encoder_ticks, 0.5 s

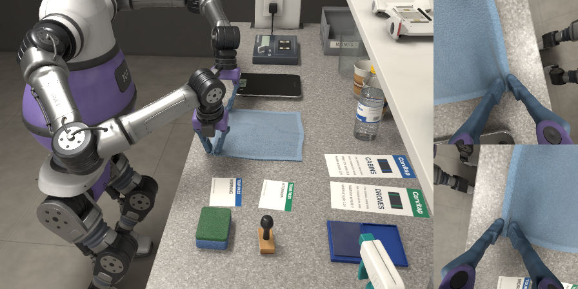R joints 53 52 -45 98 -99 97 -51, 498 -298 18, 1 25 -97, 100 -3 1, 9. L joints 91 6 -97 77 -82 69 -23, 503 -73 18, -1 -26 -97, -100 4 0, 6. Torso joints 228. Camera 648 -1282 680, -12 83 -55, 99 13 -2
2650,2637,1536,3164,924,3151,1463,9,3081,2115,940,2920,1117,2834,1786,6,228

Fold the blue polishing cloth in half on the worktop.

2657,2624,1530,3139,920,3154,1453,4,3076,2107,940,2897,1119,2836,1771,5,228
